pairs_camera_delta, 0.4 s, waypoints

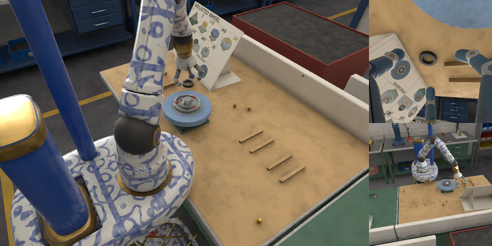R 12 -209 1145, 8 42 90, -97 -18 17, 89, tips 0 -54 147, 45 26 147, -44 26 147. Base. Camera 759, 0 -72 -70

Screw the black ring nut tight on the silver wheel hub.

position x=+2 y=-22 z=+65 rotation rx=+1.7 ry=+1.1 rz=+2.2 grip=-8 thumb thumb_x=+0 thumb_y=+3 thumb_z=+0 index index_x=-5 index_y=-4 index_z=+0 middle middle_x=+5 middle_y=-4 middle_z=+0 | base forward=+0 left=+0 turn_left=+0.0
